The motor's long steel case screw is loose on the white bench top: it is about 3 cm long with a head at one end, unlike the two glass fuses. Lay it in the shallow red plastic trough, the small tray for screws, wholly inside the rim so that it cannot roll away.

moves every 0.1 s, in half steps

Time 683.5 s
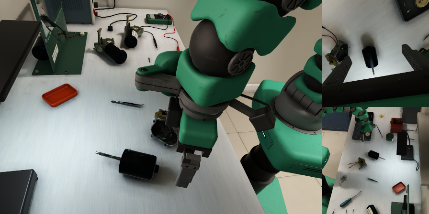C545 R519580304499600499486499401110e569489328

R500498500500500500488
R505496519502504501500
R513494546504510505485
R522490575505516509500
R525488593508518512489
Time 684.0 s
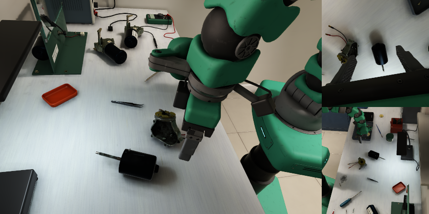C545 R522579316494600502477501403076e574486333

R528486602510520514500
R528486602509522512488
R526484605509522512500
R526484605510522514488
R528486604510524514500
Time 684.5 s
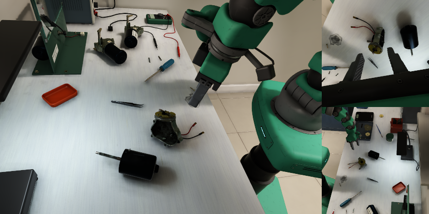C545 R529577342484598511459504409052e591481342

R528486604510524514488
R529486606509522512500
R527486607509522512489
R526486605512522513500
R528486604512524513500
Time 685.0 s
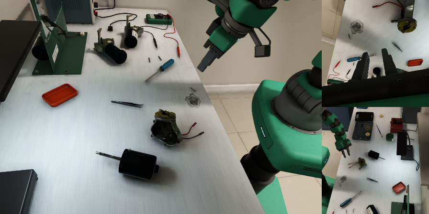C545 R538574374475594524438504421029e604480349

R529486606510524514500
R526488605509522512500
R528488602509522512500
R526486595509522512500
R522488581509518510500
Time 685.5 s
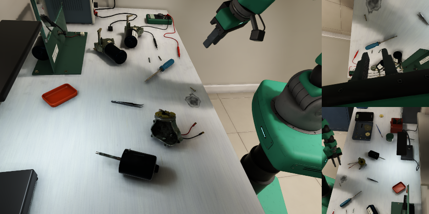C545 R546571401471589536423501436029e610481355

R517492564508514508500
R509494541506508507500
R505494517503504503500
hold
hold
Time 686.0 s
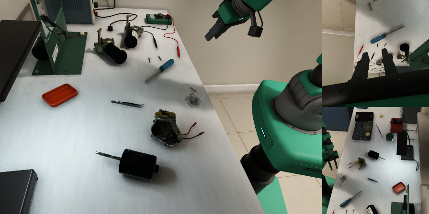C545 R548570409470587540420499440029e611481356

hold
R500498500
hold
R500496500
hold
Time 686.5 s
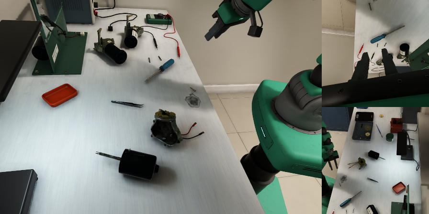C545 R548570409470587540420500440029e611481356

hold
hold
R500502500
R500510500e499510502
R500518500e501522502
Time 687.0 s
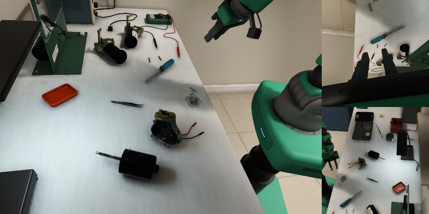C545 R547572409470587540420500440029e611482356

R500528500e501532502
R500538500e498538501
R500546500e494542500
R500542500e496540501
R500536500e500538500
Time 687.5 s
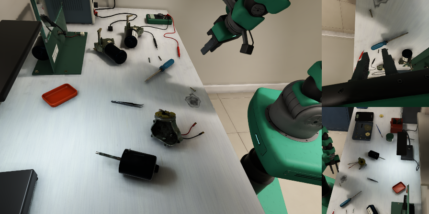C545 R547583409470587540420500440029e610492357

R500534500e500538500
R500534500e500538500
R500536500e500538500
R500534500e500538500
R500534500e500538500
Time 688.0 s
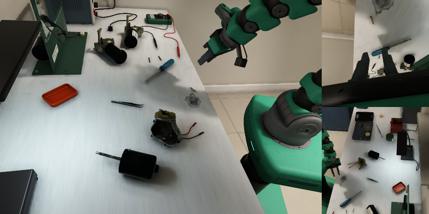C545 R547594409470587540420500440029e610503357

R500536500e500538500
R500536500e500538500
R500534500e500538500
R500534500e500538500
R502538499e500540500
